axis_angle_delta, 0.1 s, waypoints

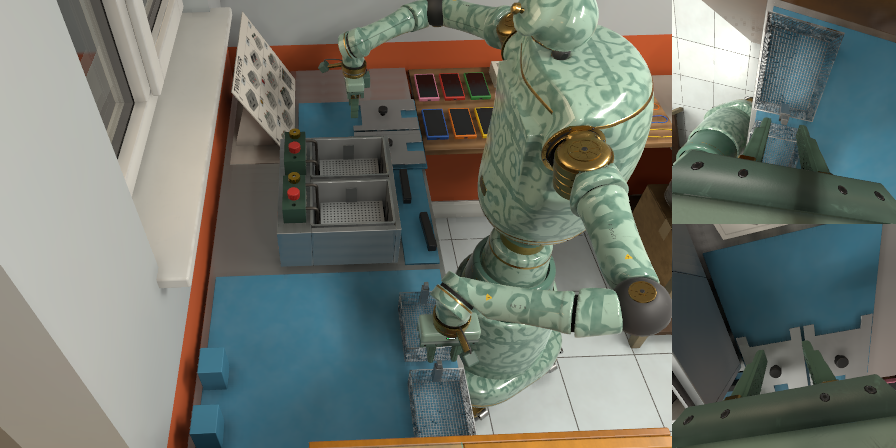R 460 -349 140, 0 0 -100, 4 -100 0, 50. L 326 471 142, 0 0 -100, 100 1 0, 36. Base. Camera 553 1066 1226, -2 -66 -75, -100 4 -1

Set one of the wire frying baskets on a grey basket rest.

right position: -0.1 -0.8 -0.3; rotation: 0.08 -0.02 -1.00 2.4
left position: 0.0 0.0 0.0
base: 0.0 0.0 0.0
